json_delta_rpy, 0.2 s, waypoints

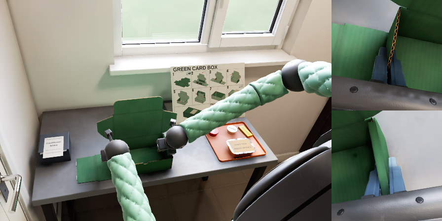R 753 -58 32, 51 -13 -85, -26 -97 -1, 9. L 813 165 31, 59 -17 -79, -27 -96 0, 2. Base. Camera 60 447 926, 64 -45 -62, -51 -85 9

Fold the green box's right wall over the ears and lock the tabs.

{"right": {"position": {"x": 0.1, "y": 1.7, "z": -3.2}, "rotation": {"roll": -0.1, "pitch": 0.1, "yaw": -0.1}, "grip": 0.00}, "left": {"position": {"x": 0.3, "y": -0.5, "z": -2.3}, "rotation": {"roll": -0.2, "pitch": -0.3, "yaw": -0.3}, "grip": 0.00}}
